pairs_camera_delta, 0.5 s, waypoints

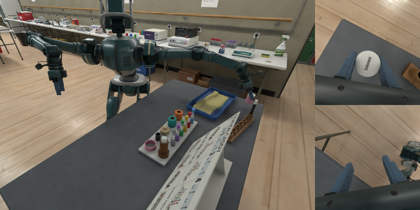R -541 -79 878, -3 92 39, -26 -38 89, 60. L 619 -58 1034, 48 82 32, -35 51 -78, 44. Base. Camera 1333, 1 -84 -55

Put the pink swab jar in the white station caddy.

R: position x=+0 y=+0 z=+0 | L: position x=-164 y=-27 z=-90 rotation rx=-0.2 ry=+9.2 rz=+5.9 grip=-3 | base forward=+0 left=+0 turn_left=+0.0
